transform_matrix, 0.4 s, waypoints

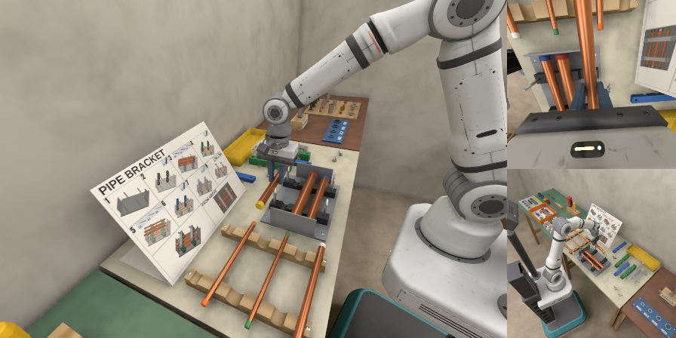R 517 172 139, 1 0 -100, 97 25 1, 21. Base. Camera 185 661 558, 55 -63 -54, -77 -64 -4
matrix: -0.246 0.969 0.007 0.517 0.969 0.246 0.004 0.172 0.002 0.007 -1.000 0.139; gripper: 0.021
base: 0.000 0.000 0.000

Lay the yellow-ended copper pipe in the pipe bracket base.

matrix: -0.245 0.969 0.008 0.510 0.969 0.245 0.001 0.091 -0.001 0.008 -1.000 0.116; gripper: 0.000
